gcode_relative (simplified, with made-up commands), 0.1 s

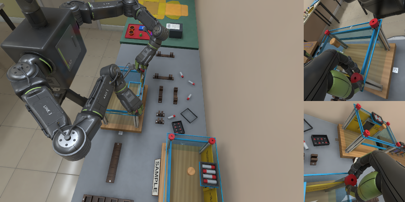R 418 -187 212, -1 0 -100, 83 -55 -1, 19, tips 15 28 125, 24 62 125, 6 62 125, -10 43 56, -22 42 51. L 419 95 213, 0 0 -100, 73 69 0, 17, tips 20 -33 124, 24 -64 125, 5 -65 125, -11 -43 56, -22 -42 51. Base. Camera 519 -572 892, -3 55 -83, 100 10 3

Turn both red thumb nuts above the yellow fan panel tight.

T1 G91 G1 X0.0 Y0.0 Z0.0 A0.0 B0.0 C0.0 S4.5
T2 G91 G1 X0.0 Y0.0 Z0.0 A0.0 B0.0 C-0.9 S1.8
T2 M100 (thumb) -1.2 0.0 0.0
